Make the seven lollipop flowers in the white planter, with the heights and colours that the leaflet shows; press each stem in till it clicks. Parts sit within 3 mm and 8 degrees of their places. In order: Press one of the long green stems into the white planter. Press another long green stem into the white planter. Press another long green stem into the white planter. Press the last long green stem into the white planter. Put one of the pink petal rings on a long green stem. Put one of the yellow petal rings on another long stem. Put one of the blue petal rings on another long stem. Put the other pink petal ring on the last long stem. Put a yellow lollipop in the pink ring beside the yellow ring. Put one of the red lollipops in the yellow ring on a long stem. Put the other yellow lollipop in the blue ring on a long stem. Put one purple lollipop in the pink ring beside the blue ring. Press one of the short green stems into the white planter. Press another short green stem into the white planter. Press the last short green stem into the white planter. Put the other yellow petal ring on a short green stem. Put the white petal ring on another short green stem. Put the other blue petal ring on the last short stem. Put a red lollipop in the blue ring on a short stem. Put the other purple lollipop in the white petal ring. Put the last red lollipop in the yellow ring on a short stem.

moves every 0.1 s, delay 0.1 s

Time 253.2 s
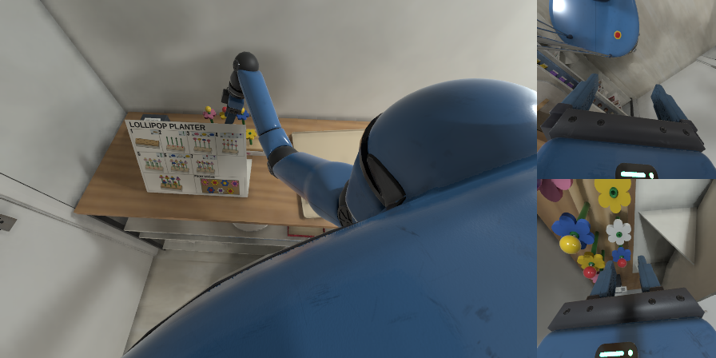C560 R466649400460592500498499400040e515628331 L441690224500600500418500443094e486624158

R547499492500525503500
R547500492500525503500
R547500492500525502500
R548500492500525502500
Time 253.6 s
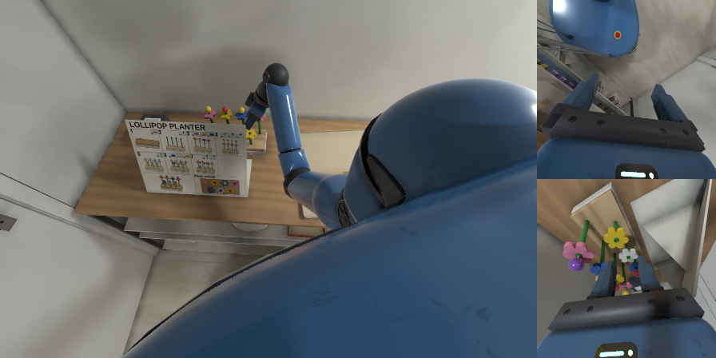C560 R484648397459590514465499406040e524636323 L441690224500600500418500443094e486624159

R549500491501525501500
R550500490501526501500
R551500490501526501500
R552501490501525501500
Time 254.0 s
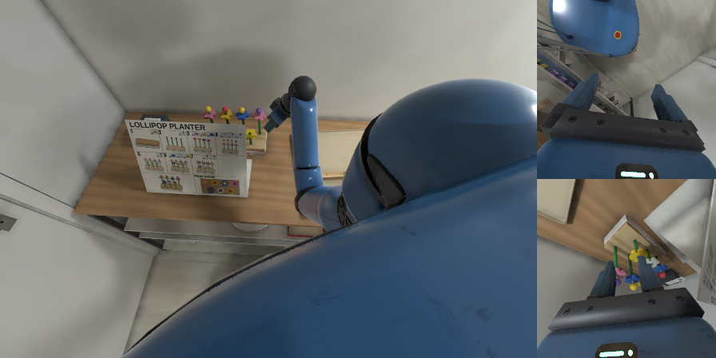C560 R509648392467588533428499430040e534645309 L441690224500600500418500443094e486624159

R553502489501525500500
R554502488501525500500
R556502487502525500500
R557504486502525500500
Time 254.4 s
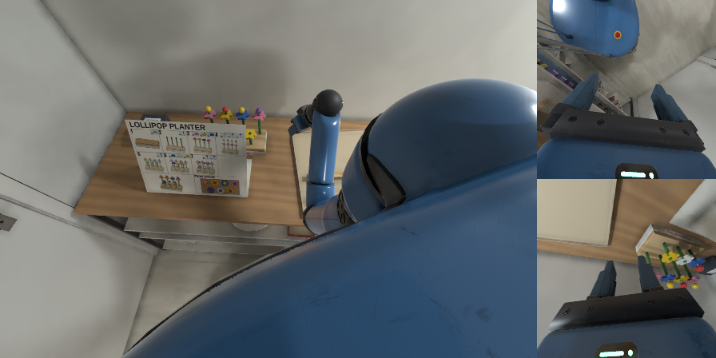C560 R533648386480587545408499462040e539648299 L441690224500600500418500443094e486624158

R558506485501526500500
R559508484501526500500
R560512483502525499500
R561515482502525499500
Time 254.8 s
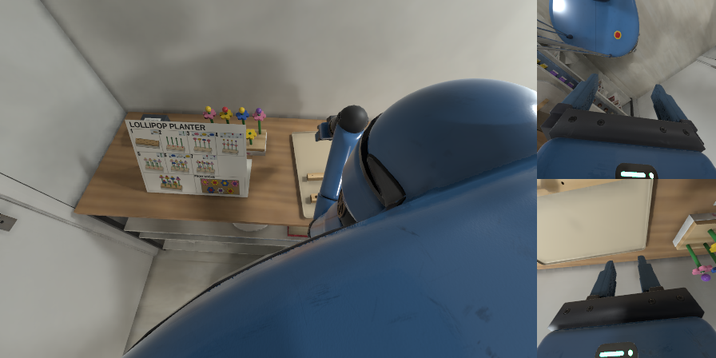C560 R558652379498586551400499499040e541650288 L441690224500600500418500443094e486624159

R561518481501525499500
R560522481501524499500
R553524483501522498500
R543524486501518498500
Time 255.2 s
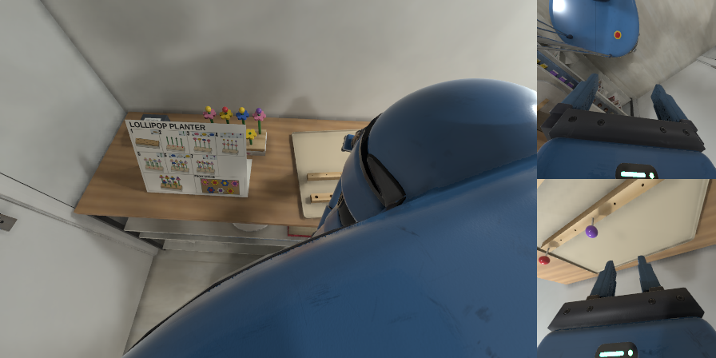C560 R583661371517585550406499534040e540651281 L441690224500600500418500443094e486624159

R531523490500512499500
R519521493500507499500
R510516497500504499500
R503510499
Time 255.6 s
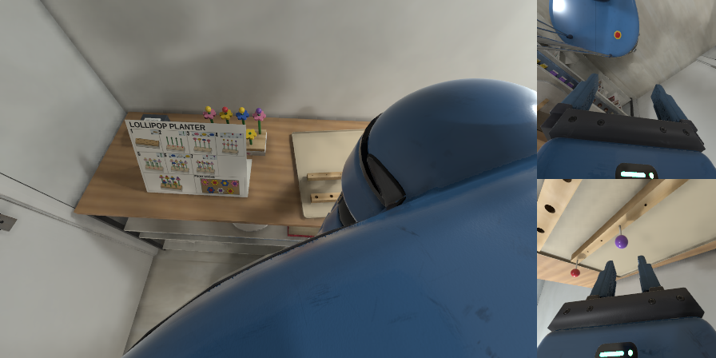C560 R593669368524584548411500546040e539652278 L441690224500600500418500443094e486624159

R501505500
R500502500
R500501500
hold
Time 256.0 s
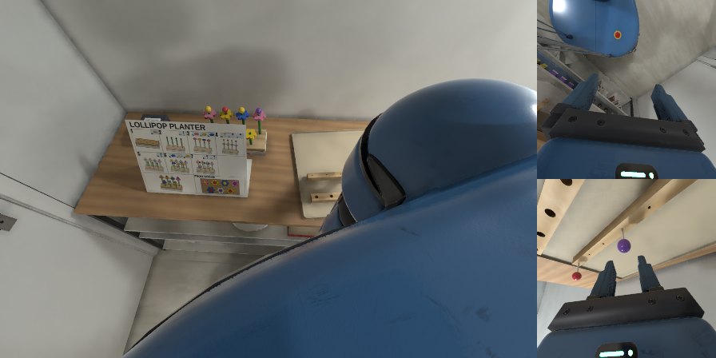C560 R593671368525584548411500546040e539652277 L441690224500600500418500443094e486624158

hold
hold
R499509499
R498518499
R498520499
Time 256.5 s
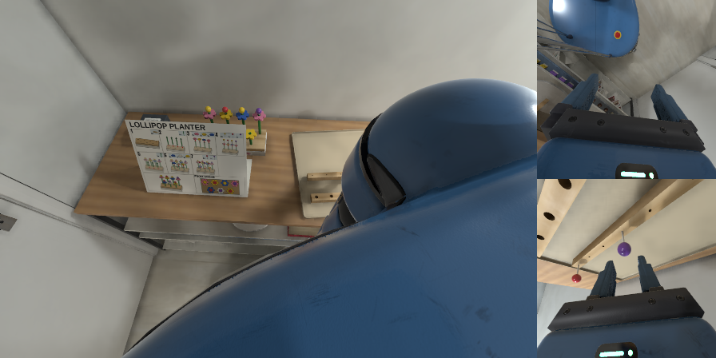C560 R593675367525584548411500546040e538652276 L441690224500600500418500443094e486624158

R499516500
R500512500
R500507500
hold
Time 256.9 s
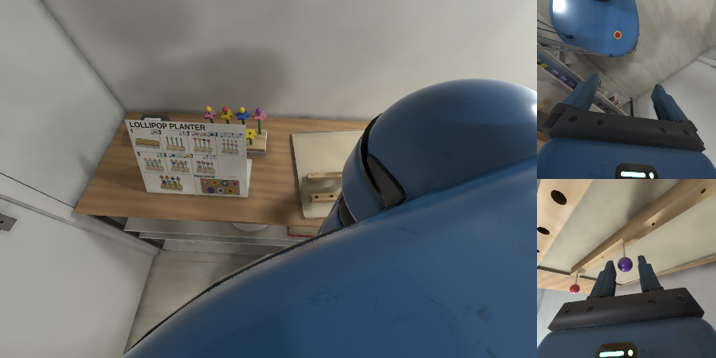C560 R593681367525584548411500546040e537652274 L441690224500600500418500443094e486624158

hold
hold
R500500500500500500460
hold
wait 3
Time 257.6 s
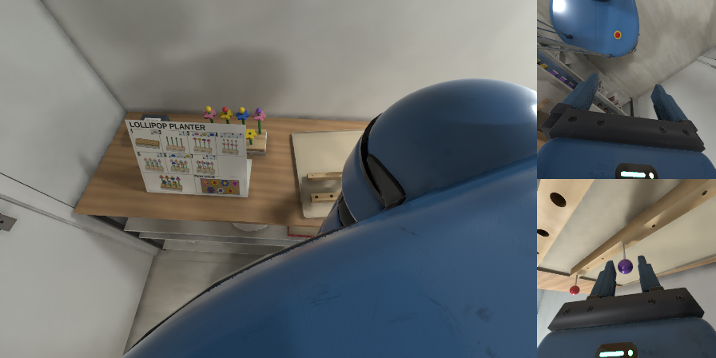C560 R592681367525584548411500546030e537652274 L441690224500600500418500443094e486624158

hold
hold
hold
R500496500
R500491500
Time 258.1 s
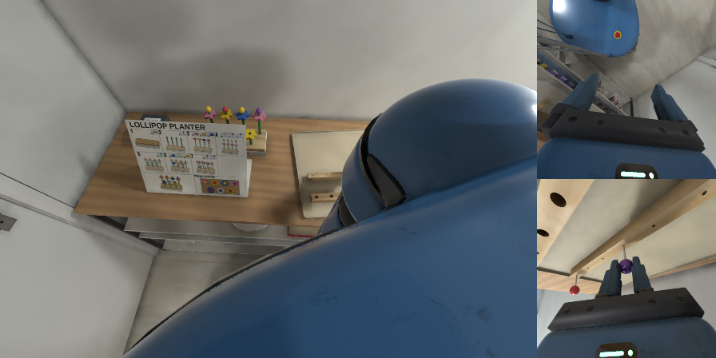C560 R592681367525584548411500546023e537652274 L441690224500600500418500443094e486624158

R500486500
R500481499
R495474501500499500500
R486469503500496500500
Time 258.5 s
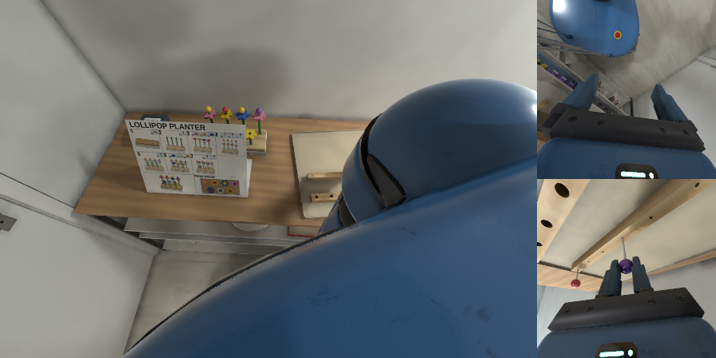C560 R592673367525584548411500546023e538652276 L441690224500600500418500443094e486624158

R472466506500491500500
R457464509499485501500
R446464512499481501500
R440466514500479500500
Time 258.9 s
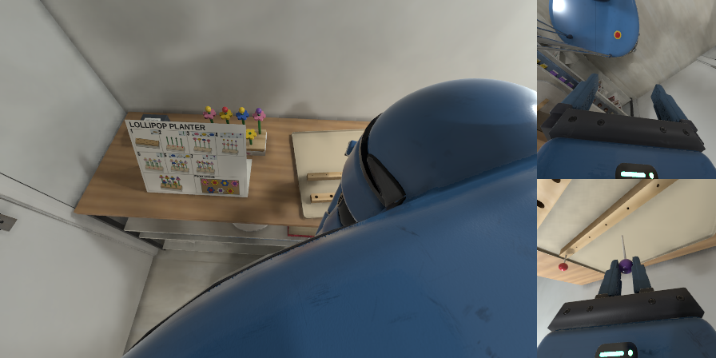C560 R578658370517585551405500531023e540651280 L441690224500600500418500443094e485624159

R437469515500478500500
R435472517500476501500
R434475518500475501500
R435479520501474501500
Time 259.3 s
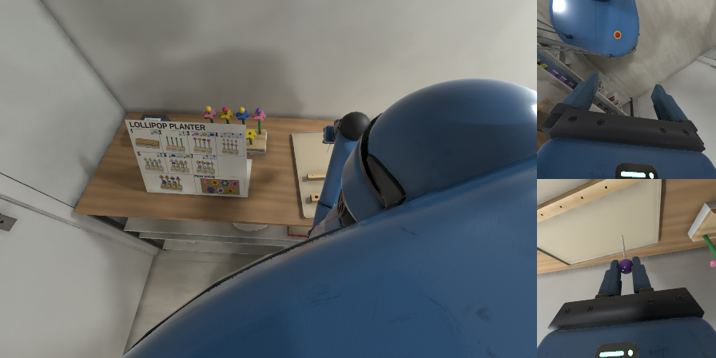C560 R550645377499584553400501498023e540650291 L441690224500600500418500443094e486624159

R437484522501473501500
R439489523501473501500
R441492522501473501500
R442494520501472501500
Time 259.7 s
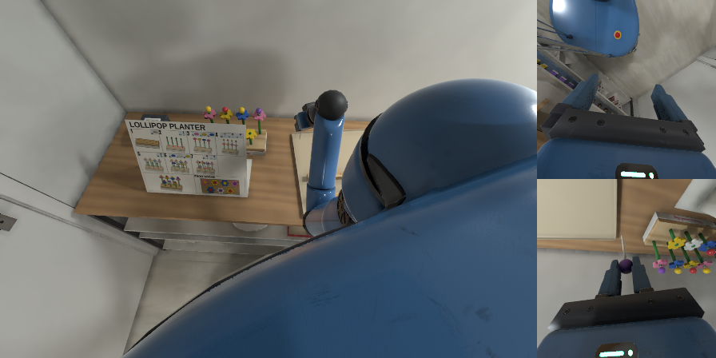C560 R523639387478584550409501459023e536647304 L441690224500600500418500443094e486624158

R443495519500473501500
R443496518499473500500
R443498516499473500500
R443499515500473500500
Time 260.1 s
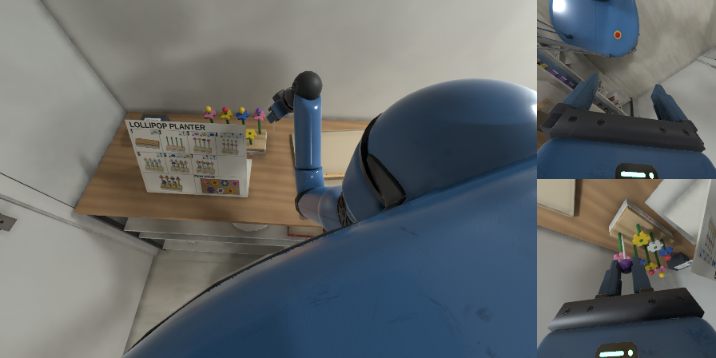C560 R498637395460584536433500426023e530641317 L441690224500600500418500443094e486624158

R443501514500473500500
R444504513500474500500
R449508512500476501500
R457512510500479501500
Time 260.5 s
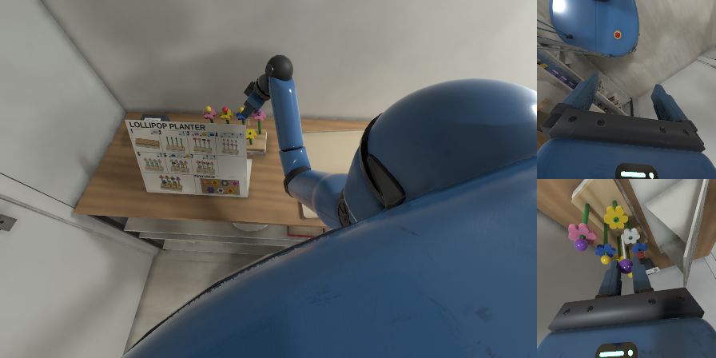C560 R474638400450585518466500406023e521632328 L441690224500600500418500443094e486624158

R468515507501485501500
R480517504501491501500
R490516502500495500500
R497511501
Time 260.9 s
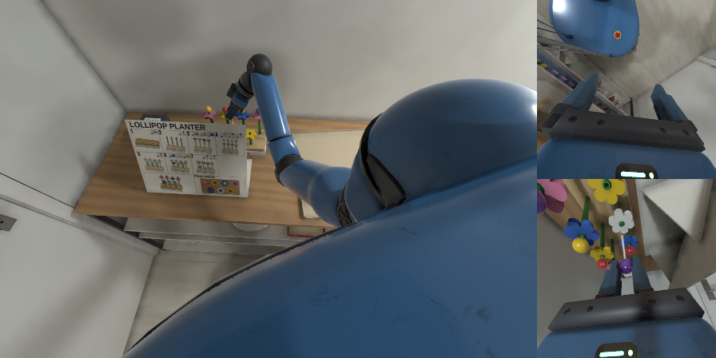C560 R462645403447584507486500401023e517629330 L441690224500600500418500443094e486624158

R500507500
R500506500
R500504500
hold
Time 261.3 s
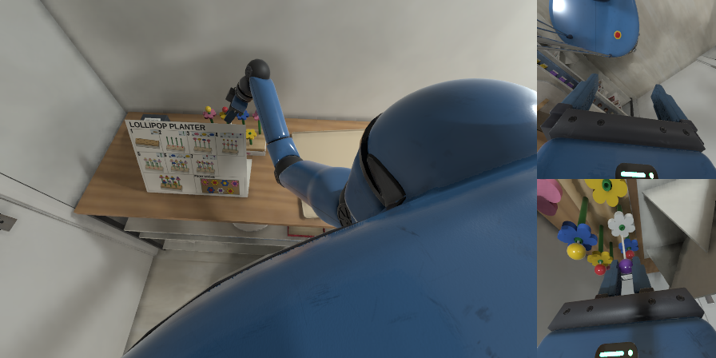C560 R461648403447584507487500401023e517630330 L441690224500600500418500443094e486624158

hold
hold
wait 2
R501505499
R502510498
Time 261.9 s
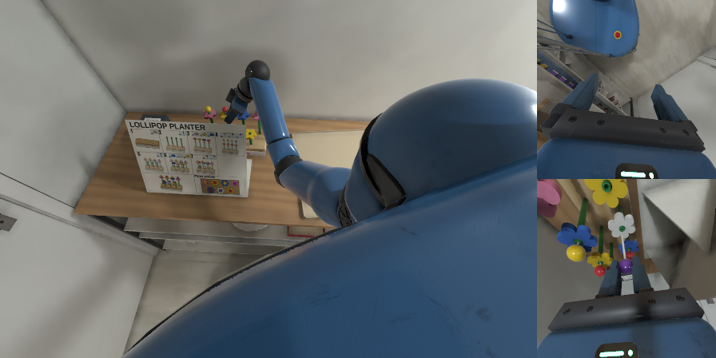C560 R462649403447585507487500401023e517630329 L441690224500600500418500443094e486624158

R502510499
R501508500
R500510500
R500513501499500500500
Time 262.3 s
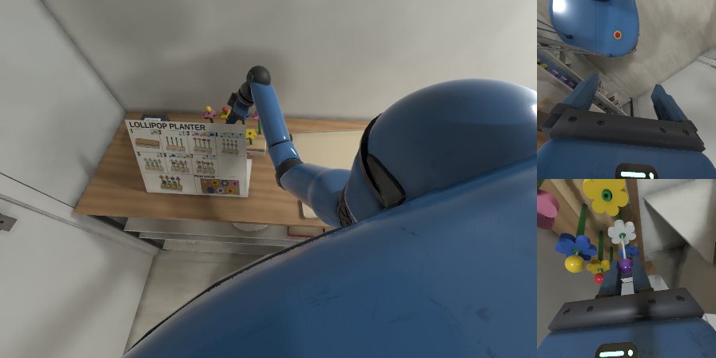C560 R462654403447584507487500401023e518632328 L441690224500600500418500443094e486624158

R500517501499500499500
R500520501499500499500
R500520500
R500515500
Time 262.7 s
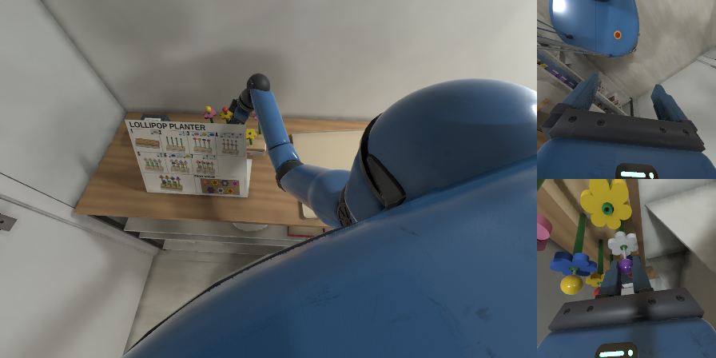C560 R462662403448585505487498401023e518632327 L441690224500600500418500443094e486624158

R500509500
R500505500
hold
hold
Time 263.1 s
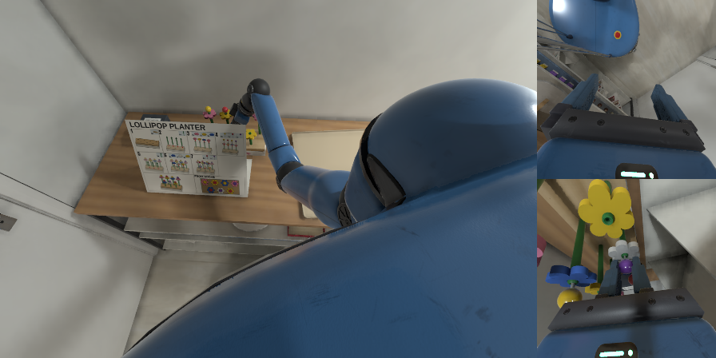C560 R462664404447585506487498401023e518633327 L441690224500600500418500443094e486624159

hold
R500502500499500500517
hold
hold
hold
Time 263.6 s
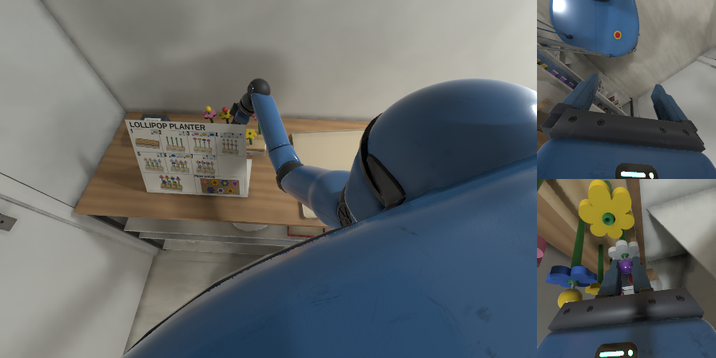C560 R462664404447585505487498401023e518633327 L441690224500600500418500443094e486624159

hold
hold
R500496500
R500490500
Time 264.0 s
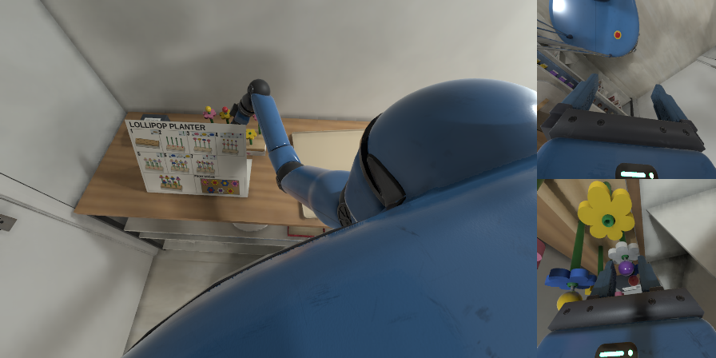C560 R462665403447585505487498401040e519633327 L441690224500600500418500443094e486624158

R500485500
R500483500
R505481499500502499500
R513477498500505499500
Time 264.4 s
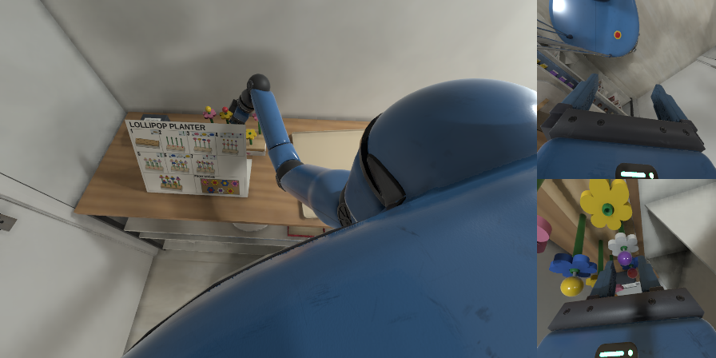C560 R462659403447585505487498401040e518632328 L441690224500600500418500443094e486624159

R527478496500510500500
R544482493500516500500
R557488491500521499500
R564493490500524499500
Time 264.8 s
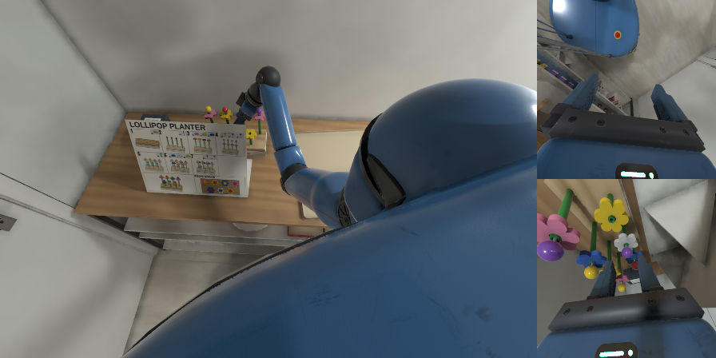C560 R477649401450585516467498405040e526637322 L441690224500600500418500443094e486624158

R567498489499525499500
R568503489499525499500
R568506489499525499500
R569508489499525499500
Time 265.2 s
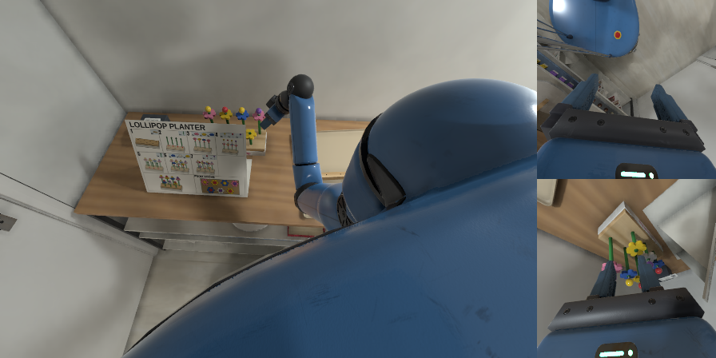C560 R506649396460586532435498424040e535644310 L441690224500600500418500443094e486624159

R569509489499525499500
R569510488499526499500
R569509488499526499500
R569507488499526499500
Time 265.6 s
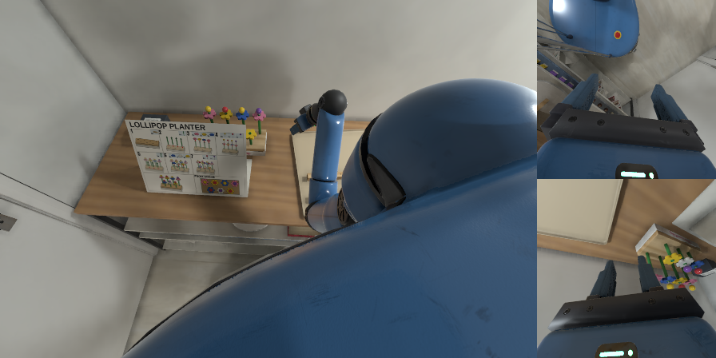C560 R536653391475587544411498454040e541648300 L441690224500600500418500443094e486624159

R570505487499526499500
R571503487499526498500
R570502487499526498500
R570501486499526499500
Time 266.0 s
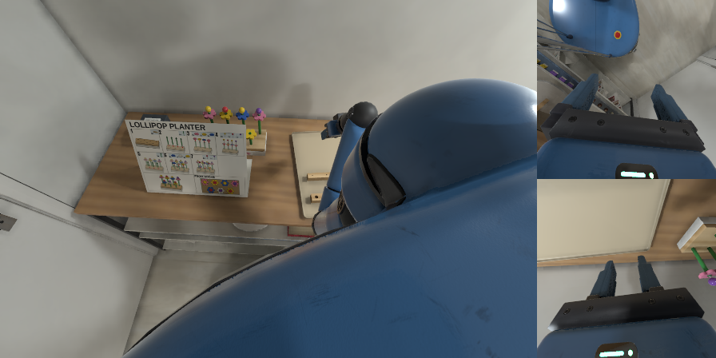C560 R562654386492587548401498486040e545649296 L441690224500600500418500443094e486624159

R571501486499526499500
R571502486499526499500
R570504486499525499500
R570507485499525500500
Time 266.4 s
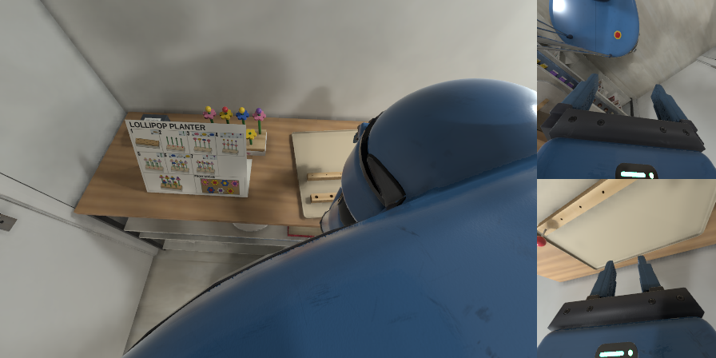C560 R596655379513588546404499529040e553647297 L441690224500600500418500443094e486624159

R569511485499525500500
R565516486499524499500
R558519487499522499500
R548520489499518499500
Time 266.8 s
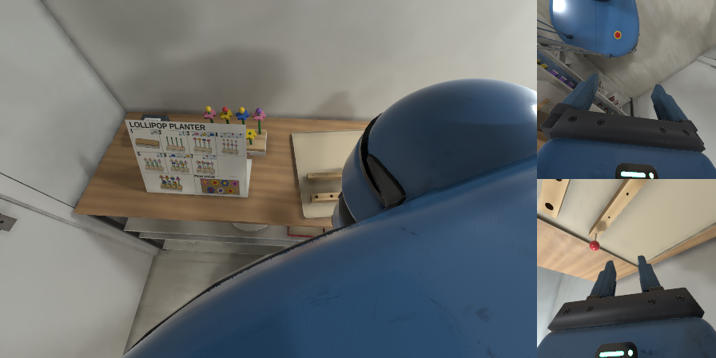C560 R625660373528589537421499561040e561645299 L441690224500600500418500443094e486624159

R534520492499513499500
R520519496500508499500
R510516498500504500500
R504511499
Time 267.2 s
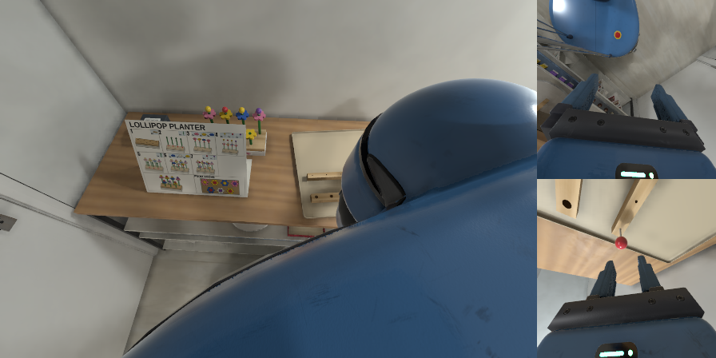C560 R638669370534589531432500574040e564644299 L441690224500600500418500443094e485624158

R501506500
hold
R499501500
hold
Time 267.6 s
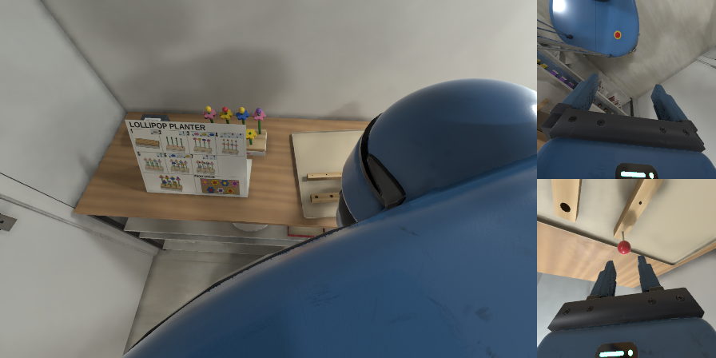C560 R638671370534589531433500574040e563644299 L441690224500600500418500443094e486624158

hold
hold
R499509499
R498518499
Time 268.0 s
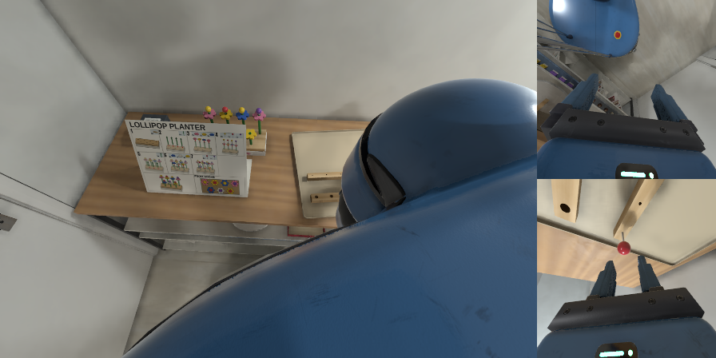C560 R638673369534589531433500574040e563644299 L441690224500600500418500443094e486624159

R499519500
R500515500
R500512500
R500507500
